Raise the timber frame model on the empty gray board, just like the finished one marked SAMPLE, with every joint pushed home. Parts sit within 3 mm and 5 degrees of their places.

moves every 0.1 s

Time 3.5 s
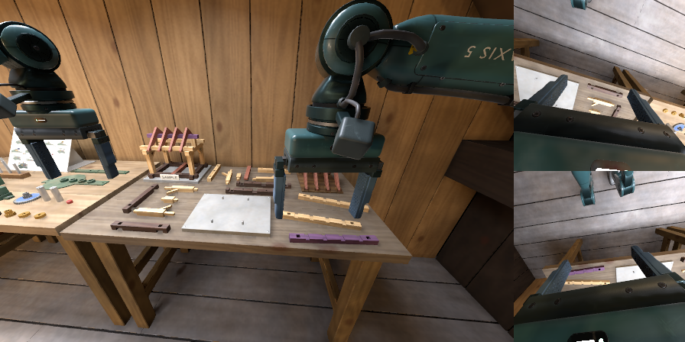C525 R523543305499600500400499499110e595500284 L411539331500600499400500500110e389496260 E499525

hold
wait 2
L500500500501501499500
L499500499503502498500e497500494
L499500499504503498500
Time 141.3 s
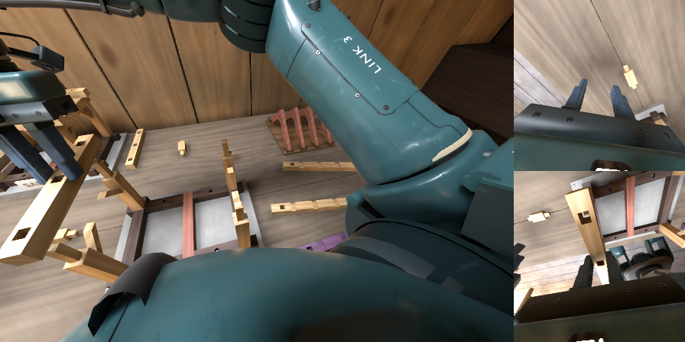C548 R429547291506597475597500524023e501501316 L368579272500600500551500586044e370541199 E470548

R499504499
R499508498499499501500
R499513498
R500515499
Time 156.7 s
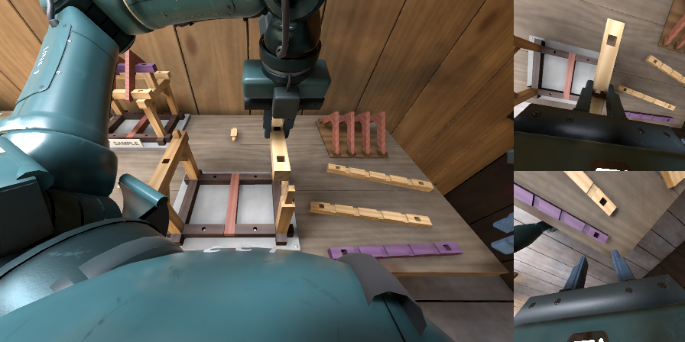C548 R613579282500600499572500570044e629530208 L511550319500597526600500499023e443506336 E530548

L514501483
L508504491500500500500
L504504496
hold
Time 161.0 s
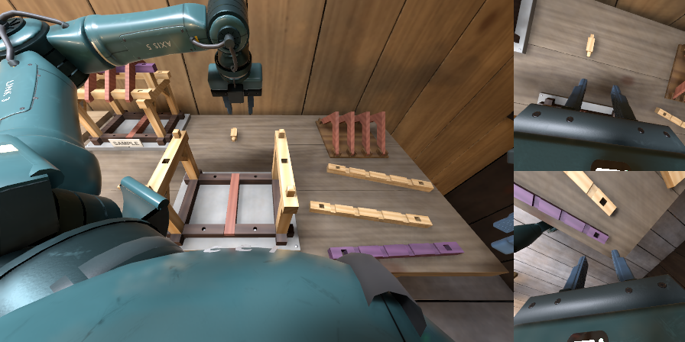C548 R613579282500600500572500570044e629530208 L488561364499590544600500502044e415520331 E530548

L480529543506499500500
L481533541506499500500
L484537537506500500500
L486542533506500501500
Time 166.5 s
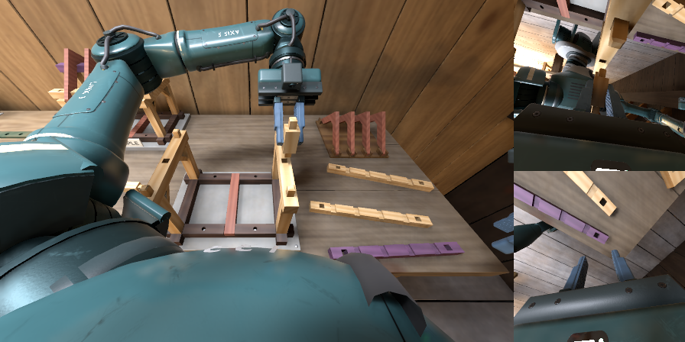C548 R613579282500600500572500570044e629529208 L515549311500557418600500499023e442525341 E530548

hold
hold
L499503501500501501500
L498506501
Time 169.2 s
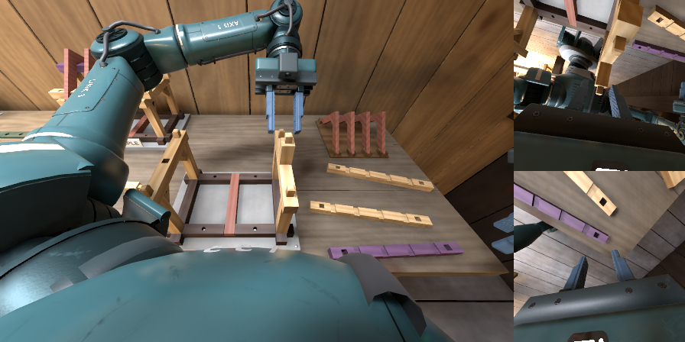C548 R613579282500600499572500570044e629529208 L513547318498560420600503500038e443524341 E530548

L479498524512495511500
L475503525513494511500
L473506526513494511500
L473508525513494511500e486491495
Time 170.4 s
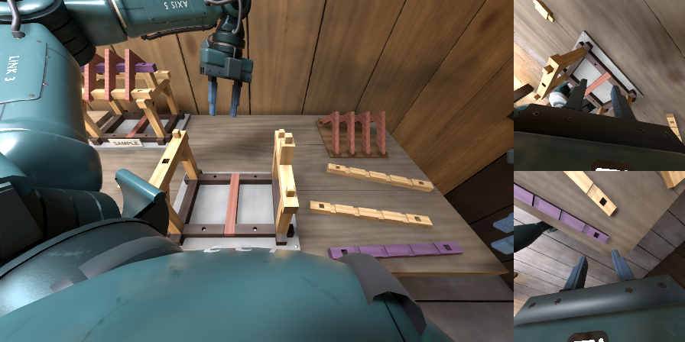C548 R613579282500600499572500570044e629529208 L477558352481593468583532545044e424511332 E530548

L473512523515492507500
L473513524515491507500
L473514524515491506500
L473514523516492505500
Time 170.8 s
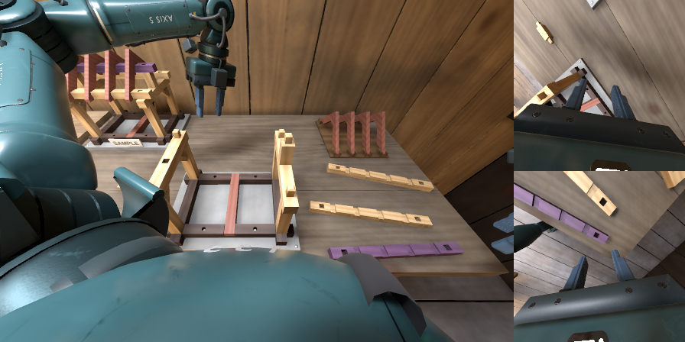C548 R613579282500600500572500570044e629529208 L465564362476596487573527562044e417513329 E530548

L474514523516492505500
L474515523515491505500
L474516522515491504500
L475517521516492503500
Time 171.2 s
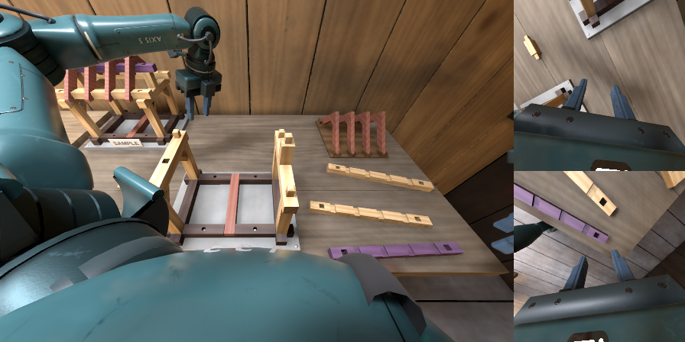C548 R613579282500600500572500570044e629529208 L454570372470595506563515576044e410517327 E530548

L477518520516492503500
L480519518515492503500
L487516512511494502500
L493511507507497501500
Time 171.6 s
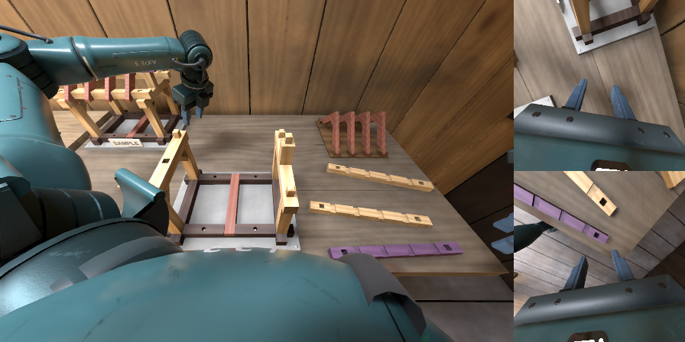C548 R613579282500600500572500570044e629529208 L447578379466592520554502584044e405522324 E530548

L497506503503499500500
hold
hold
hold
B499500504
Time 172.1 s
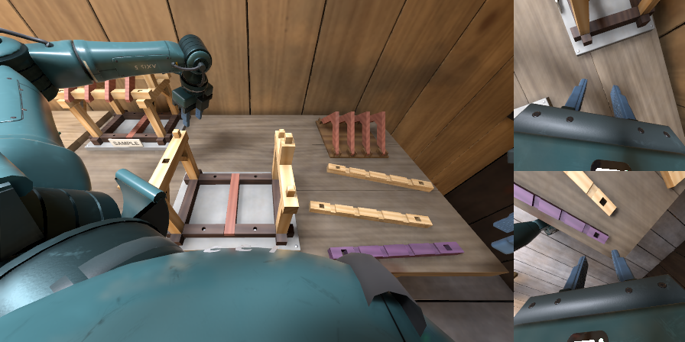C548 R613579282500600499572500570044e629529208 L446579379466592522554500584044e404523324 E530548

B495499514
B490497528
B485495542
B481494554
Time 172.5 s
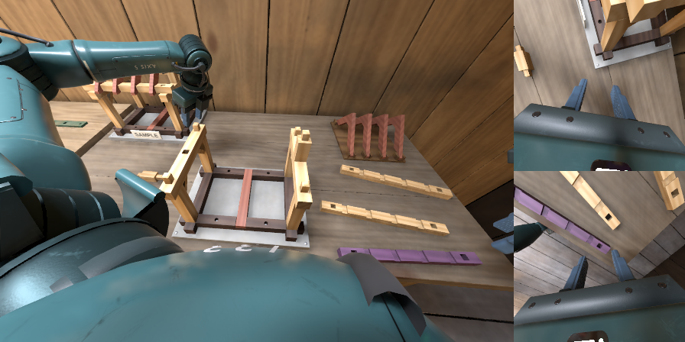C548 R613579282500600499572500570044e629529208 L446579379466592521554500584044e404523324 E530548

B478493562
B476492569
B475492572
B474492573
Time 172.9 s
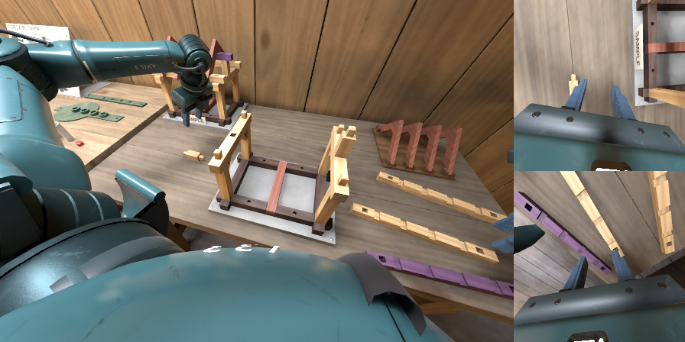C548 R613579282500600499572500570044e629529208 L446579379466592522554500584044e404523324 E530548

B476492568
B478493563
B482494552
B486496540
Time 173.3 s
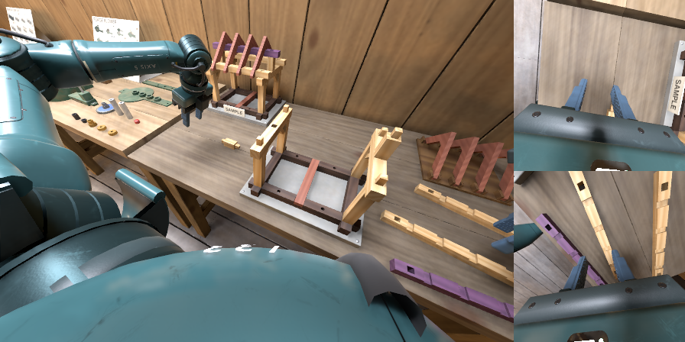C548 R613579282500600499572500570044e629529207 L447579379466592522554500584044e406523326 E530548

B491498526
B496499512
hold
hold
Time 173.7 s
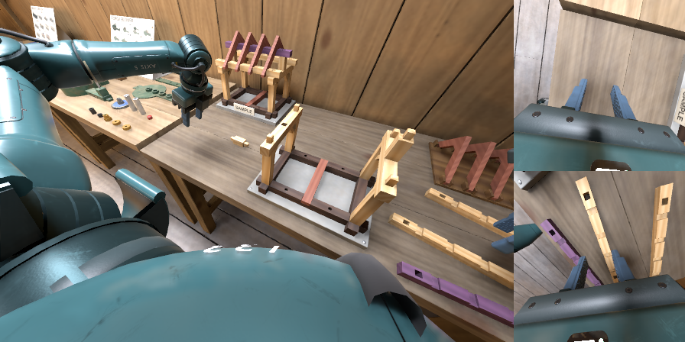C548 R613579282500600499572500570044e629529208 L446579379466592522554500584044e404523324 E530548

hold
hold
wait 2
E486500
E458500
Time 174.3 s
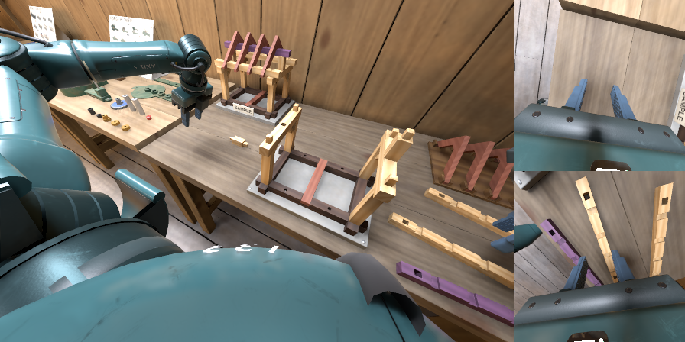C548 R612579283500600500571500570044e629529210 L445579379466592521553500585044e403523323 E529548

E427500
E405500
E402500
E422500
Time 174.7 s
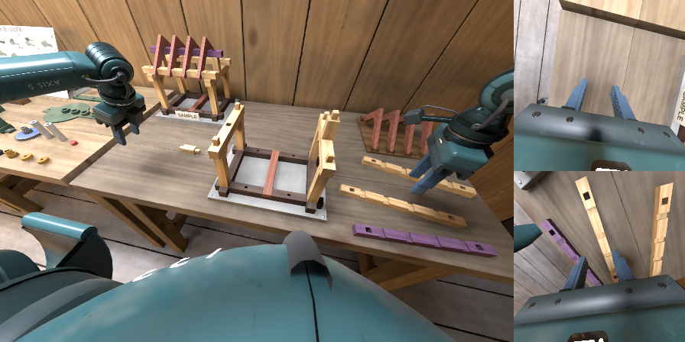C548 R588579318500600500543500590044e629529255 L398579351461592508521500598044e378523284 E509548

E453500
hold
hold
hold
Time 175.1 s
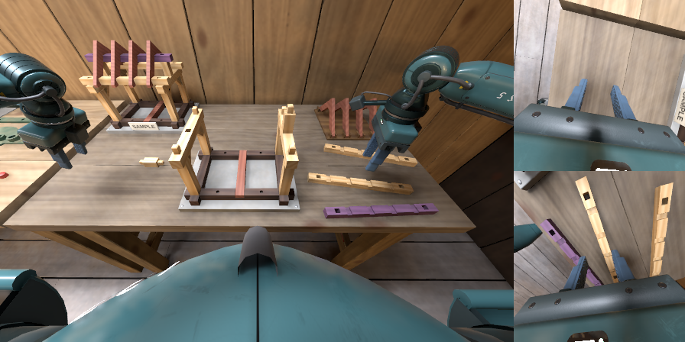C548 R573579331500600500528500596044e624529276 L380579333460592502505500600044e371523264 E500548

hold
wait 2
R503500504500500501500
R509501510501500502500
R518502520501500504500
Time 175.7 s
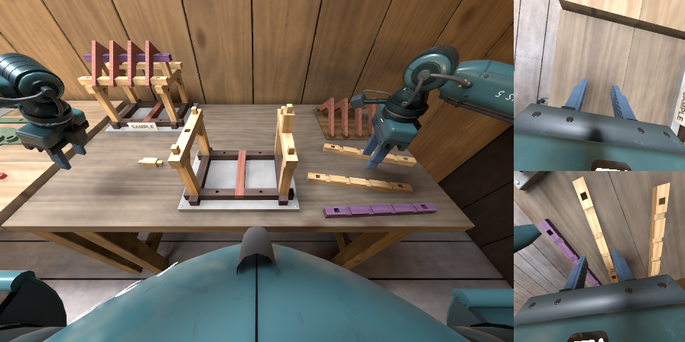C548 R574579334499600500527500596044e624530276 L380579333460592502505500600044e371523264 E500548

R526503530502500506500
R531504538502500508500
R534506541503500509500
R533509541503500509500
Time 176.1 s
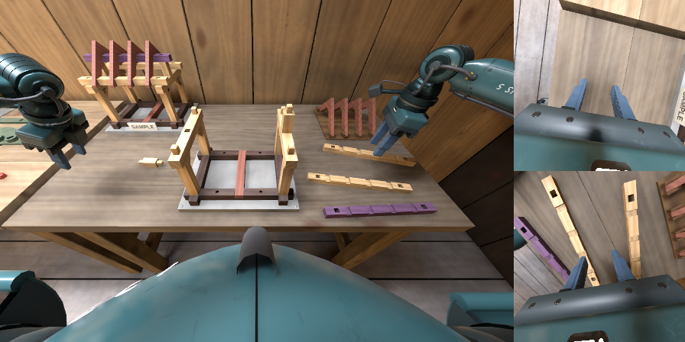C548 R585581346489599502527501596044e623532277 L380579333460592502505500600044e371523264 E500548

R531513539503500508500
R523515532503500506500
R516517525502500505500
R507515515502500504500
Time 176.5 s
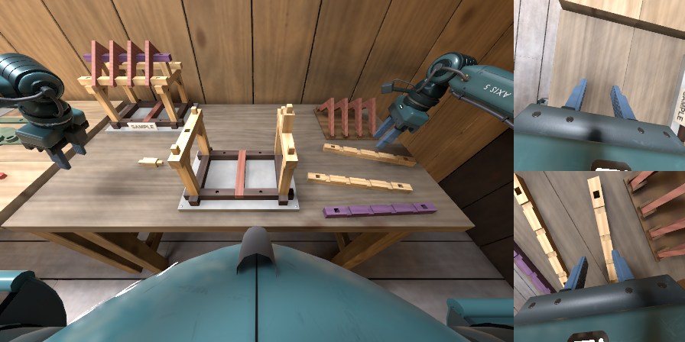C548 R598587363477597506527501596044e618535284 L380579333460592502505500600044e371523264 E500548

R502512508
R500506503
hold
hold
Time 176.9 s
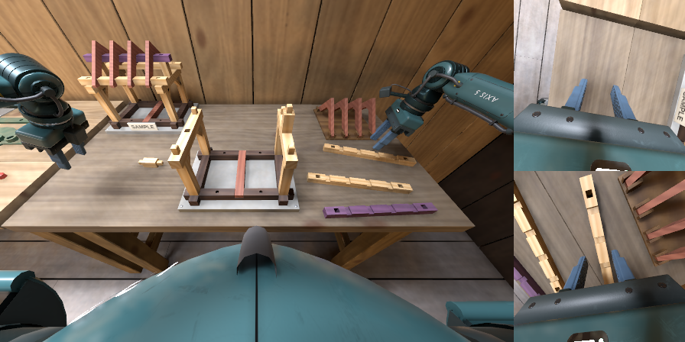C548 R598591365475597507528500596044e618537285 L380579333460592502505500600044e371523264 E500548

hold
R497508502500500501500
R494518505
R492525505
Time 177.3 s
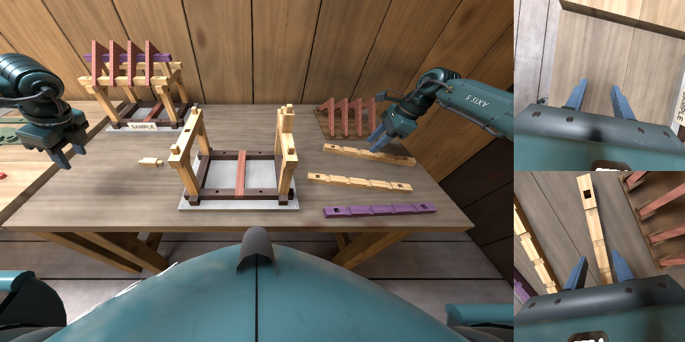C548 R597596366475596507528500596044e617539286 L380579333460592502505500600044e371523264 E500548

R491527504
R494522502
R496516502501500500460
R498509501501500500460
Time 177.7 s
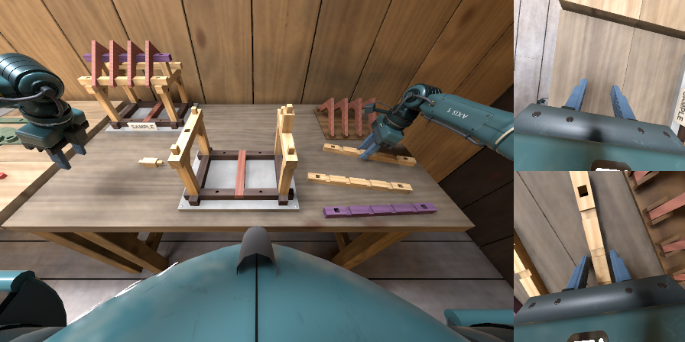C548 R594605367475596508528500596034e615542288 L380579333460592502505500600044e371523264 E500548

R498503500500500500462
hold
R500500500
hold
hold
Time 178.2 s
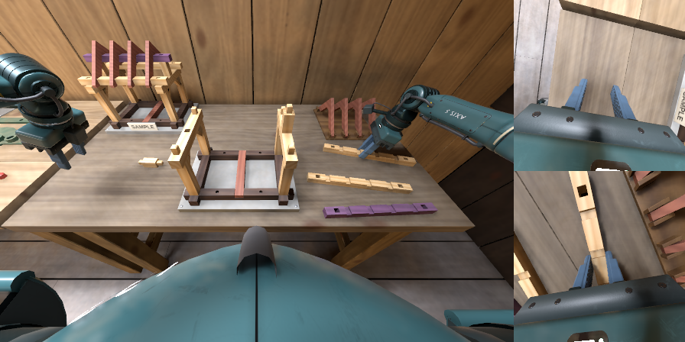C548 R594605367475596507528500596023e615543288 L380579333460592502505500600044e371523264 E500548

R500495500
R500488500e501492500
R499473500500499500500e502485498
R496459500500498500500
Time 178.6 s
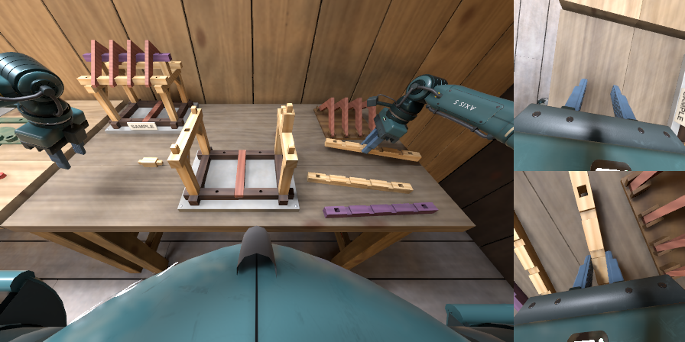C548 R594596367475596507527500596023e615539288 L380578333460592502505500600044e371522264 E500548

R491450499500498500500
R485448498500497500500
R478449498500497500500
R471453498500497500500
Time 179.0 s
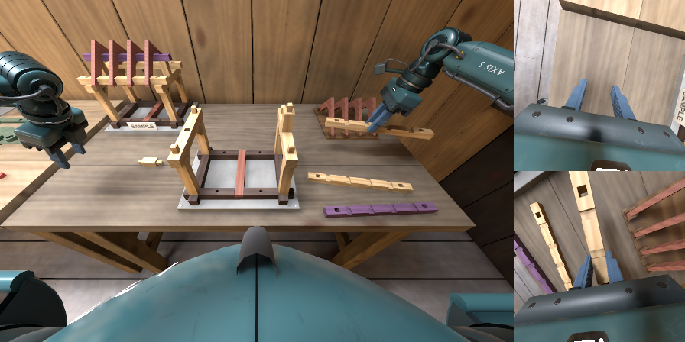C548 R586574366474596507523499597023e615531289 L380578333460592502505500600044e371523264 E500548

R465458497500497500500
R461462497499496500500
R457466497499496500500
R453470497500497500500
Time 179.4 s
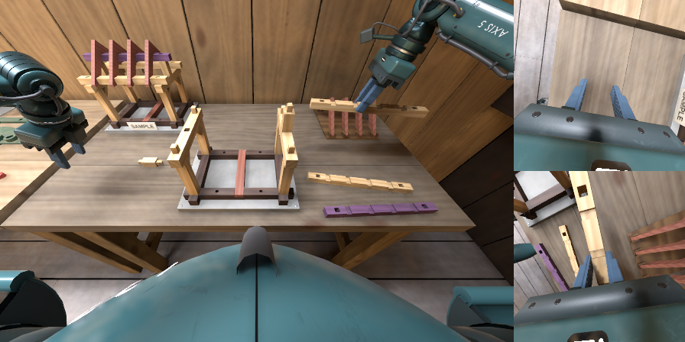C548 R571559365474597505518500598023e609524293 L380578333460592502505500600044e371523264 E500548

R451474496500497500500
R449477496500497500500
R448481497500497500500e475485515
R447484496500497500500e474484513
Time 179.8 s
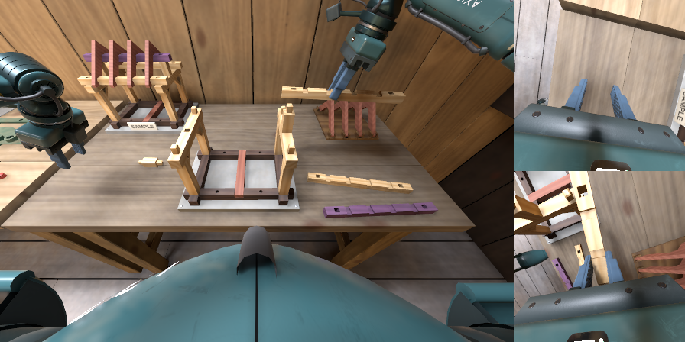C548 R549550363475597503514500599023e599518299 L380578333460592502505500600044e371523264 E500548

R446486496501497500500e471488514
R445489496501497500500e469493514
R445491497500497500500e466493513
R445493496500497500500e463492512
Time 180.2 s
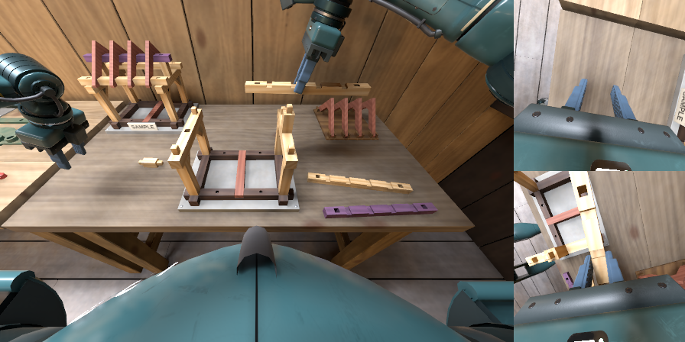C548 R525545362475597503509500600023e586514305 L380579333460592502505500600044e371523264 E500548

R445496496500497500500e460492511
R444499496500497501500
R444502497500497501500
R446504497501497500500
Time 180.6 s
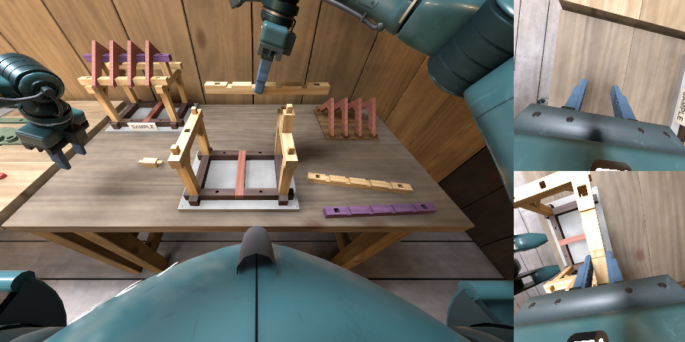C548 R500544360474597501505501600023e567512310 L380579333460591502505500600044e371523264 E500548

R454508497501497500500
R463511497500497500500
R476511498
R487509499
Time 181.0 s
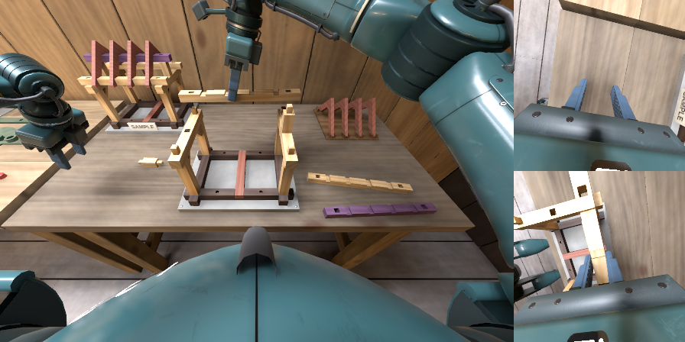C548 R483549359475597500501500600023e553513311 L380579333460592502505500600044e371523264 E500548

R496505500
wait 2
R500500500
hold
R499503500500499501500
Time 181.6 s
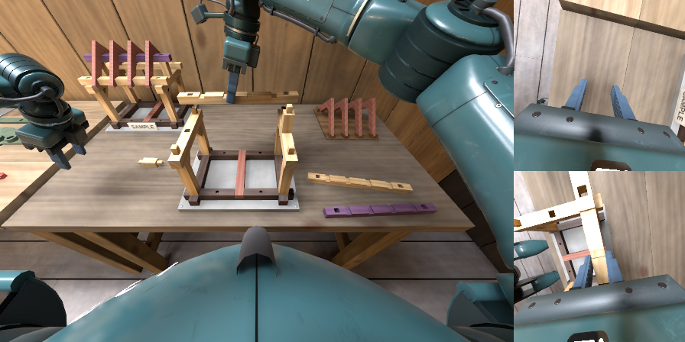C548 R483550359474597500501500600023e553514311 L380579333460592502505500600044e371523264 E500548

R499507500
R499510501
R499512501
R500514500
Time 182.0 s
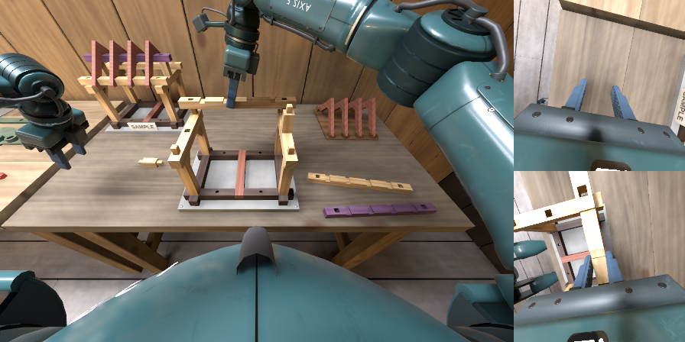C548 R482554359474596500500500600023e553516312 L380579333460592502505500600044e371523264 E500548

R500513500
R500511500
R500507500
hold
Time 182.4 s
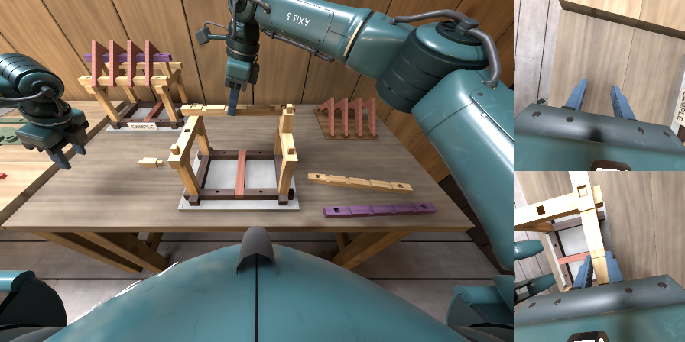C548 R482558359474596500500500600023e555518312 L380579333460592502505500600044e371523264 E500548

hold
R500502500500500500515
R500501500
hold
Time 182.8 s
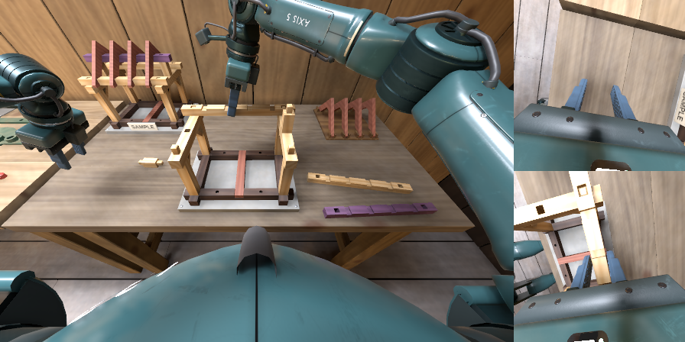C548 R482559359474596500500500600033e555519312 L380579333460592502505500600044e371523264 E500548

R499499500
hold
hold
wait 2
R501495500
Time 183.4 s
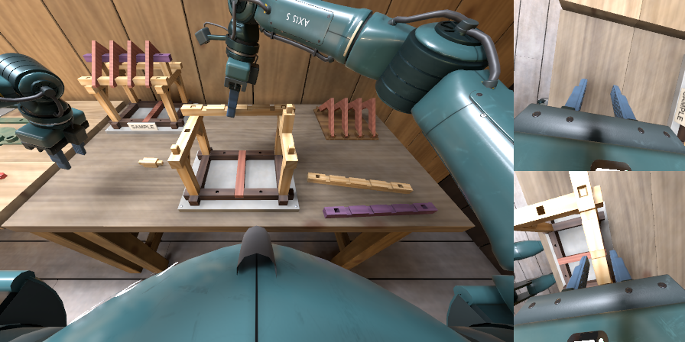C548 R482558359474596500500500600038e555519312 L380579333460592502505500600044e371523264 E500548

R502489500
R503479500
R504471499
R504469499
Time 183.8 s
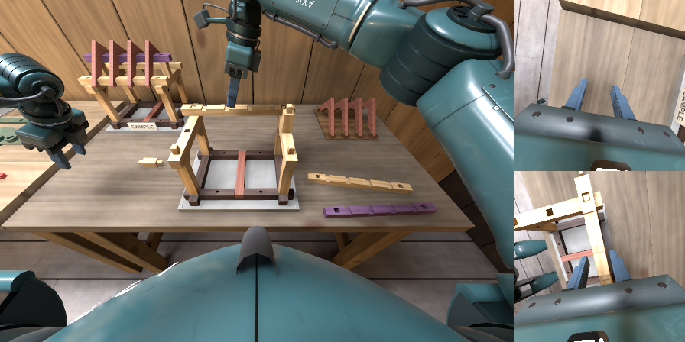C548 R483550359474596500500500600038e554515311 L380579333460592502505500600044e371523264 E500548

R504472500500500500506
R504479500
R504487500
R503496500
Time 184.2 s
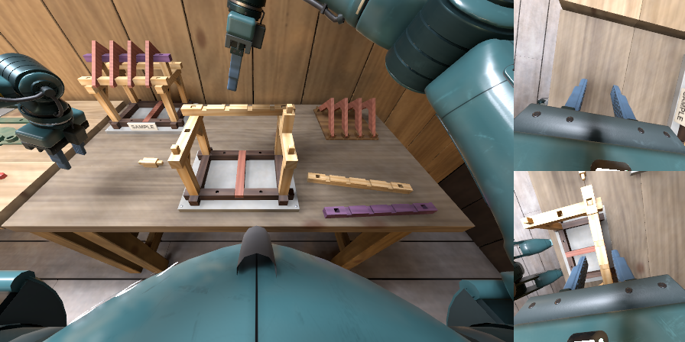C548 R485541359473596500500500600044e552510310 L380579333460592502505500600044e371523264 E500548

R502502500
hold
hold
hold
R500499500 L500499500
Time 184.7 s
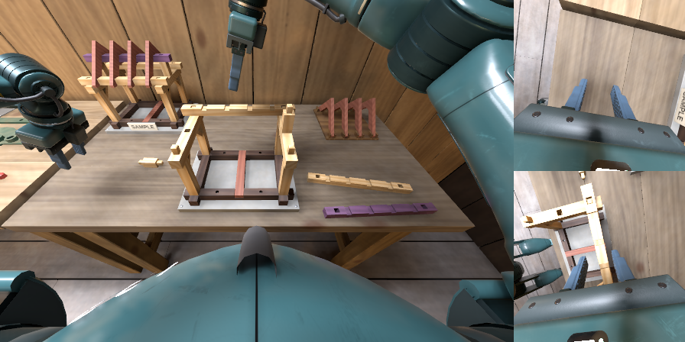C548 R486541359474596500500500600044e553510310 L380579333460592502505500600044e371523264 E500548

R500495500e502494500 L500495500e500495500
R500489500e502488500 L500489500e500488500
R500484500e501483500 L500484500e500483500
R500480500e501479500 L500479500e500479500
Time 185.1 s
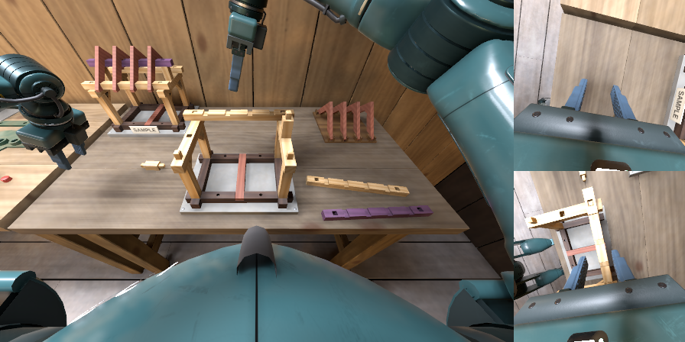C548 R486541359474596500500500600044e553510310 L380579333460592502505500600044e371523264 E500548

R500474500e500475499 L500474500e500476500
R500470500e498474498 L500470500e500475500
R500472500e498475499 L500472500e500476500
R500477500e500477500 L500477500e500477500
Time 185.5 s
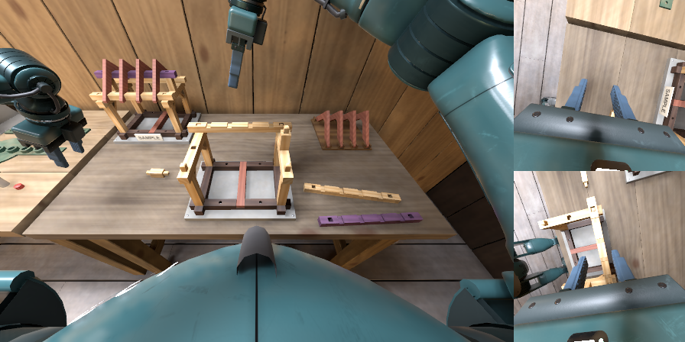C548 R486539359474596500500500600044e553509309 L380577333460592502505500600044e371523264 E500548

R500480500e501478500 L500479500e500478500
R500480501e501479500 L500479500e500478500
R500477500e500478500 L500477500e500478500
R499477500e500477500 L500477500e500477500
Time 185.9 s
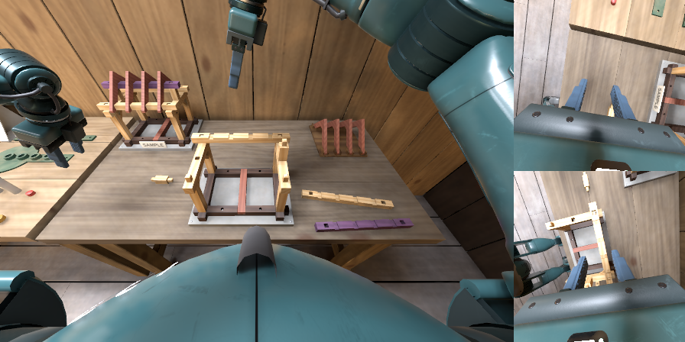C548 R486540359473596500500500600044e553508309 L380577333460592502505500600044e371521264 E500548

R499477500e500477500 L500477500e500477500
R500477500e501477500 L500477500e500477500
R500477500e501477500 L500477500e500477500
R500478500e501478500 L500478500e500478500
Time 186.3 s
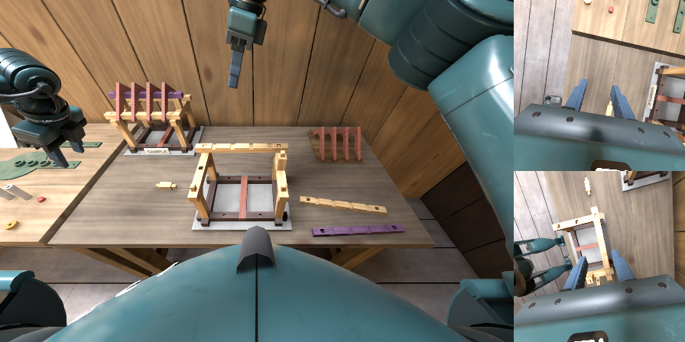C548 R486540359473596500500500600044e552509309 L380577333460592502505500600044e371523264 E500548

R500477500e501477500 L500478500e500477500
R500478500e501478500 L500478500e500477500
R500482500e503480501 L500481500e500478500
R500487500e504483501 L500487500e500481500
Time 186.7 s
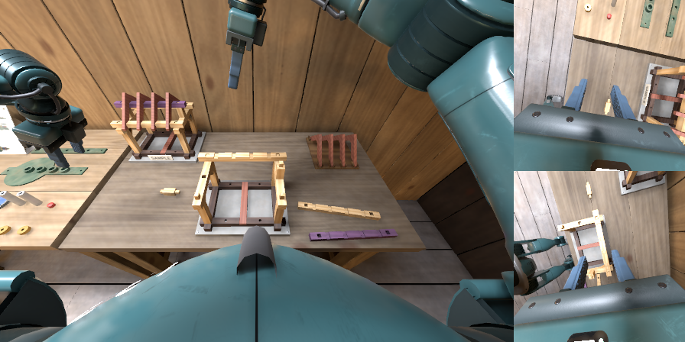C548 R486540359473596500500500600044e553510310 L380578333460592502505500600044e371523264 E500548

R500492501 L500493500e500489500
hold
hold
hold
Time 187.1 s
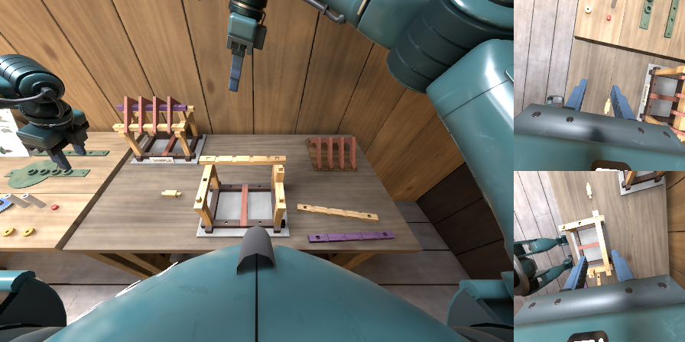C548 R486542359474596500500500600044e553510310 L380579333460592502505500600044e371523264 E500548

hold
hold
R504503499 L503503502
R510508497 L508509505
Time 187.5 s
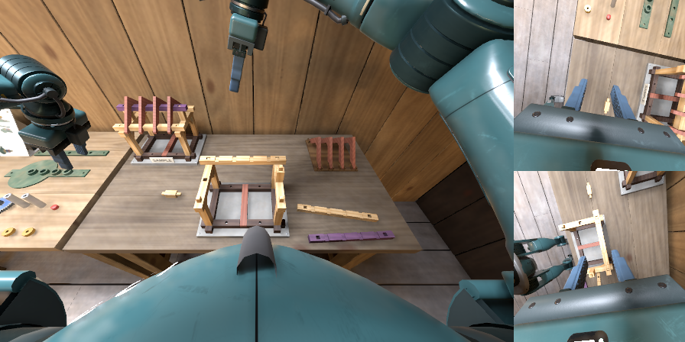C548 R487542358474596500500500600044e554510310 L381580333460592502505500600044e371523264 E500548

R522518494500501500500 L516520509
R531527491500502500500 L523531514
R538533489500502501500 L528537516e513508530
R540535487500502501500 L530540517
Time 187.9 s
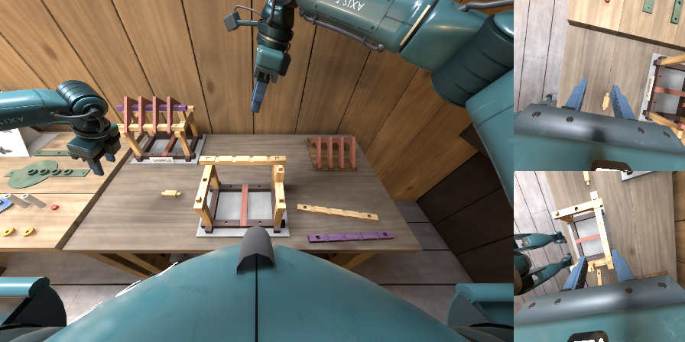C548 R500554354473596501503499600044e572516310 L391594339460591501505501600044e375524274 E500548

R541537486499502500500 L530543518
R540536487499502499500 L530542518
R540536487 L529543518501500500500
R540536487500502500500 L528543517
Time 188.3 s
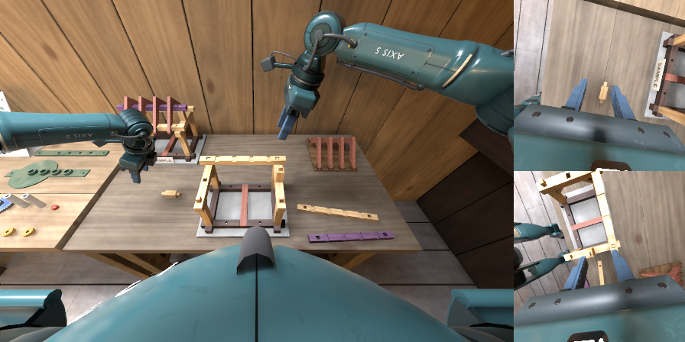C548 R518570349474596502505499600044e592524305 L404613347459591501504500600044e385530289 E500548

R540536488 L526543517
R540537487499502500500 L524545517e529521528
R540537487499502500500e532514477 L519544515
R540537487500502500500 L514539512
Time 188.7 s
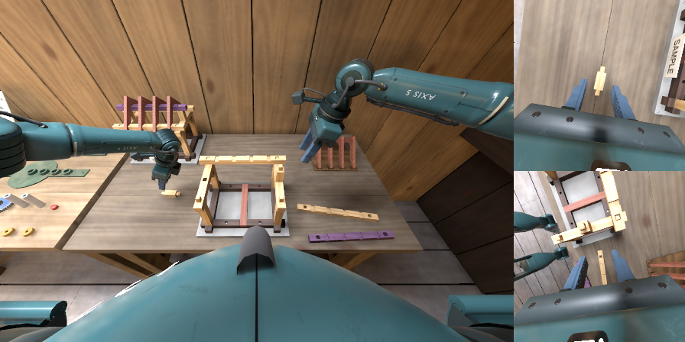C548 R536586343473596503509499600044e607532295 L413632353460591501504501600044e397539300 E500548

R538536487500502500500 L507527507501501500500
R538538487 L501517503
R538538488500502499500 L499507502
R539539488500502500500 L499502501500500500500
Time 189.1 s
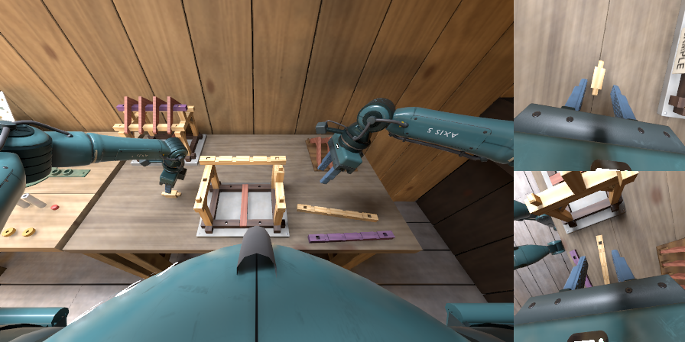C548 R552603338474596504512499599044e619539284 L414639355460591502505500600044e402545303 E500548

R537539488500502500500
R536539489500502500500
R532538490500502500500
R528536492
